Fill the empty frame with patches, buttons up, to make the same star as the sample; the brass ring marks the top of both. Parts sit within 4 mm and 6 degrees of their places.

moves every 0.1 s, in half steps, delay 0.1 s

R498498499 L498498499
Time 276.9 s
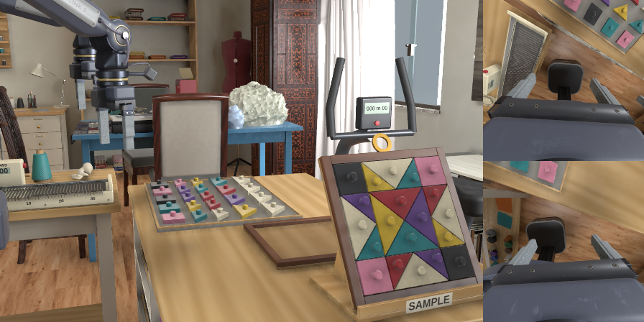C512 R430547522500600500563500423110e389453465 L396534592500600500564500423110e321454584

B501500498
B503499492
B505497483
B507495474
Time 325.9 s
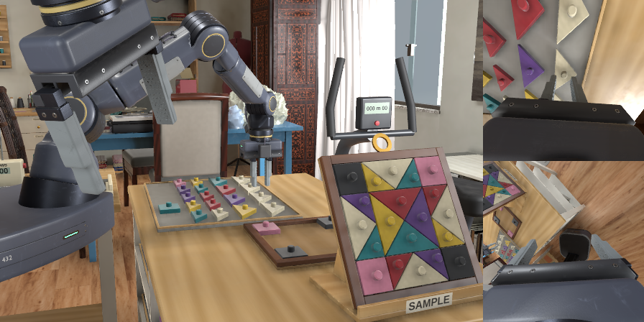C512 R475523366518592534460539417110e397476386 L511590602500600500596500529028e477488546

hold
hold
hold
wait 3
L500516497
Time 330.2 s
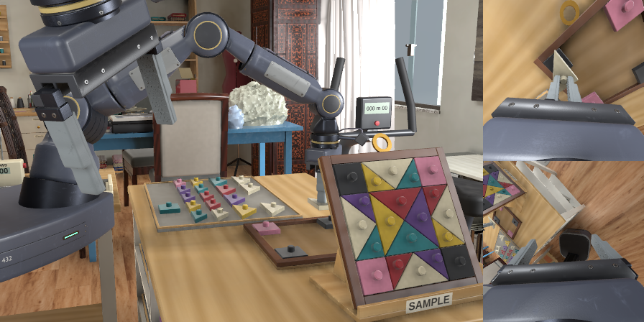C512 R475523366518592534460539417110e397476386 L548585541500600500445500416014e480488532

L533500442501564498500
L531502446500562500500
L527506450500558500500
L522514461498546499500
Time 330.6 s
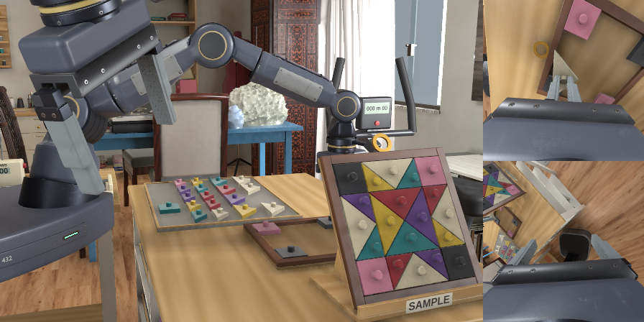C512 R475524365518592534460539417110e397476386 L556585529500600500413500451014e483494528

L515518474498532499500
L508514486500518500500
hold
hold
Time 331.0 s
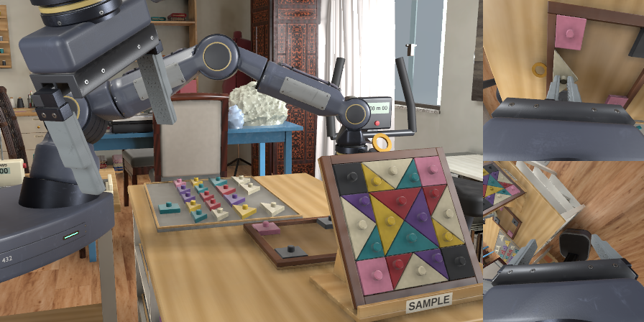C512 R475524366518592534460539417110e397476386 L559589524500600500404500471014e486500526

hold
hold
L497512500
L498526503
L498528503
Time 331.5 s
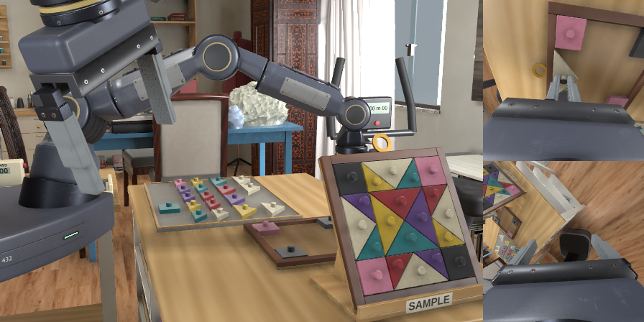C512 R475523365518592534460539417110e397476386 L559590524500600500405500470014e486500526

L497522500
L500514500
L502508501
L499506502
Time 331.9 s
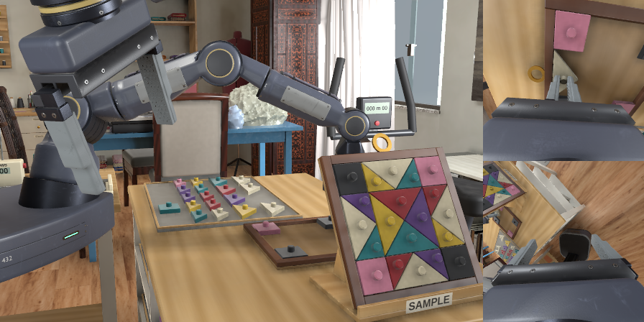C512 R475524365518592534460539417110e397476386 L559595524500600500405500470014e487503526

L497504500500500500514
hold
hold
hold
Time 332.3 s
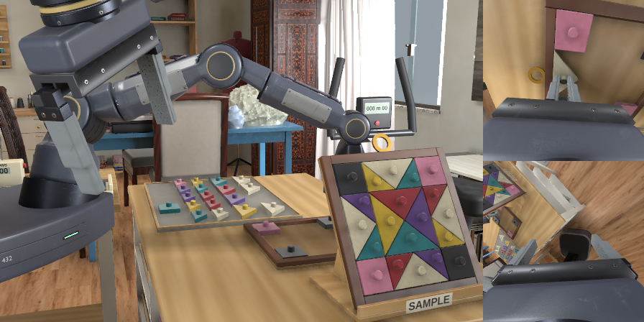C512 R475523366518592534460539417110e397476386 L559596524500600500405500470014e488504526

hold
hold
L499494502
L499470502
L496446502
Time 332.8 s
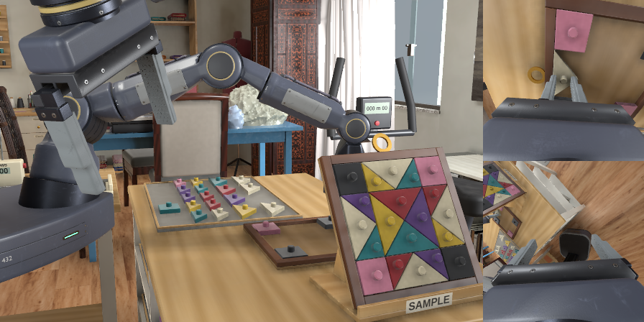C512 R475524365518592534460539417110e397476386 L559596524500600500405500470028e488504526

L487446510500498500500
L476462525500494500500e484462505
L462476544500490500500
L449488562500486500500
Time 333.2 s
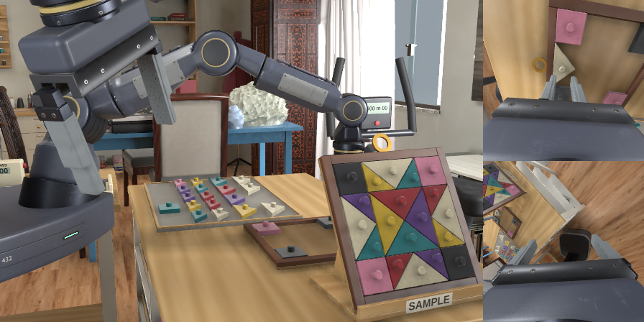C512 R475523365518592534460539417110e397476386 L557586527500600500405500468028e485496527

L438494576500484500500
L433496582500484500500
L429498584500482500500
L432498581500482500500
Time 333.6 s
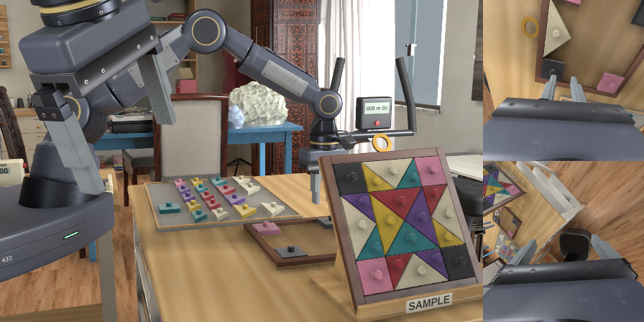C512 R475523366518592534460539417110e397476386 L543585545500600500410500456028e476483538

L433498580500482500500
L433500582500482500500
L436504579500484500500
L438508573500484500500
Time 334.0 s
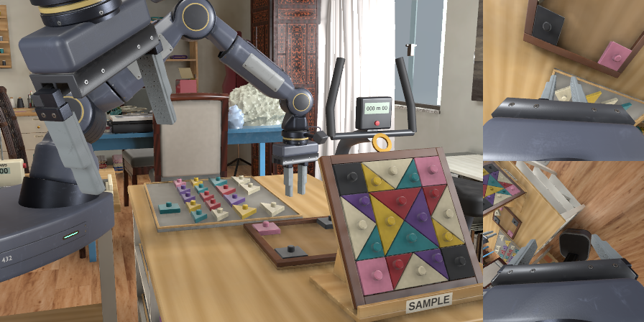C512 R475524366518592534460539417110e397476386 L530585560501600500416500446028e470478544

L451518556500488500500
L464524541502492501500
L482516521502496501500
L492504507
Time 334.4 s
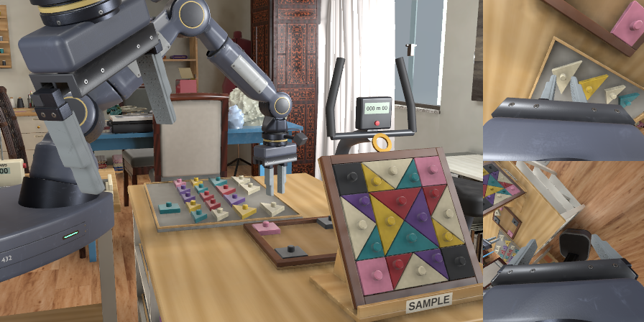C512 R475523366518592534460539417110e397476386 L520589573500600500422500438028e467476550

hold
hold
L498516499
L500534500
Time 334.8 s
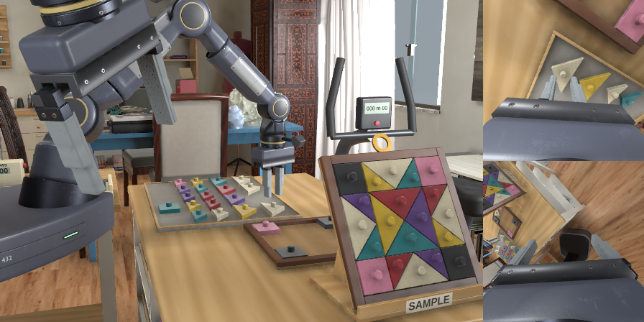C512 R475523366518592534460539417110e397476386 L519591574500600500422500438028e468477551

L500532500
L498520499498500499485
L498508499
hold
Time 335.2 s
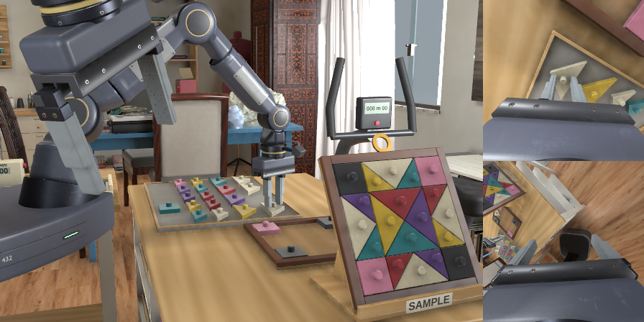C512 R475524366518592534460539417110e397476386 L519596574500600500422500437028e470480551

L497498500
hold
L497498500500500500497
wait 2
L497494500
L497470500
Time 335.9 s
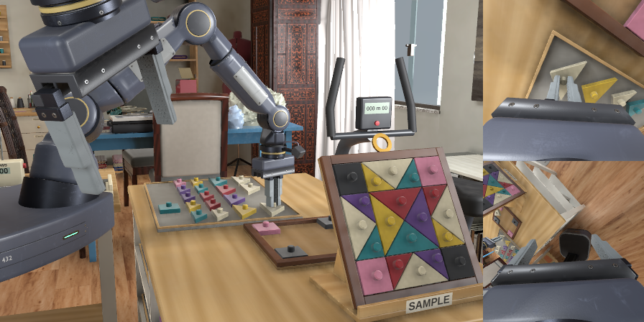C512 R475523366518592534460539417110e397476386 L519596574500600500422500438014e470480552

L500446497500498500500e485474484
L504446485500490500500
L508460466500480500500
L517478440500466500500
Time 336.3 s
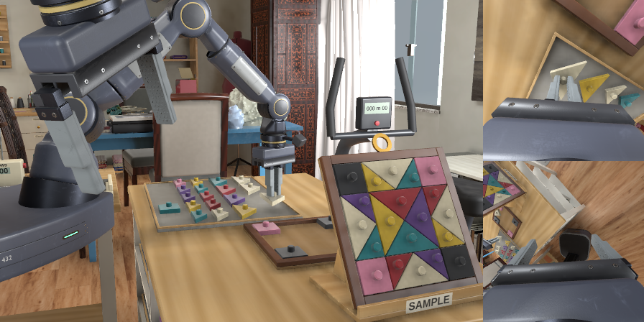C512 R475523366518592534460539417110e397476386 L520588573500600500424500435014e467476549

L526488419500454500500
L529494404500444500500
L532496394500438500500
L532498394500438500500
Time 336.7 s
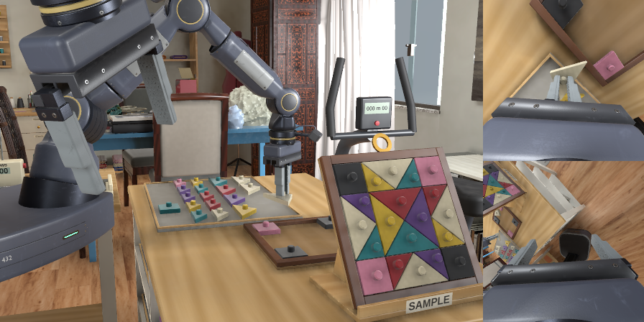C512 R475524366518592534460539417110e397476386 L525585556500600500449500414014e468474538

L532498391500436500500
L532498394500436500500
L532498394498436499500
L532498394498436499500
